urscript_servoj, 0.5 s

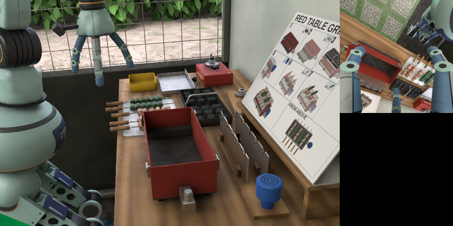R joints 46 -4 119 7 60 -139, 244 -244 272, 0 0 -100, 0 100 0, 142, tips 0 -82 147, 71 41 147, -71 41 147. Torso joints 252. Base. Camera 325 -1043 507, 10 90 -42, 99 -13 -5
servoj([0.8009, -0.0755, 2.0712, 0.1307, 1.0396, -2.4324])
rq_move(0)
set_thumb([0.000, -0.082, 0.147])
set_index([0.071, 0.041, 0.147])
set_middle([-0.071, 0.041, 0.147])
set_torso([0.252])
set_base([0.000, 0.000, 0.0000])

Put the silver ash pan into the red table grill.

servoj([0.7962, -0.0677, 2.0642, 0.1286, 1.0403, -2.4268])
set_base([0.024, -0.010, 0.0000])
